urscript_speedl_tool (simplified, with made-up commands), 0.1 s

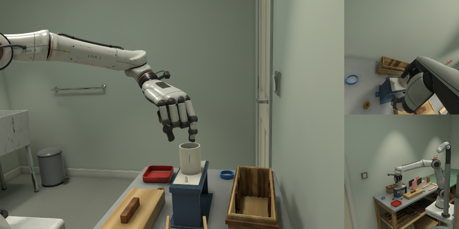R 13 229 810, 14 99 -11, 64 -17 -75, 49, tips 22 18 176, 21 115 178, 9 62 106, -14 57 94, -31 55 84. Camera 1245, -1 19 98, 100 6 0

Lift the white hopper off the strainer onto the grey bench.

speedl(in_tool([-0.051, 0.038, -0.060, -0.12, 0.51, 0.50]), a=5)
rq_move(163)
set_thumb([0.000, 0.000, 0.000])
set_index([0.000, 0.000, 0.000])
set_middle([0.000, 0.000, 0.000])
set_ring([0.000, 0.000, 0.000])
set_little([0.000, 0.000, 0.000])
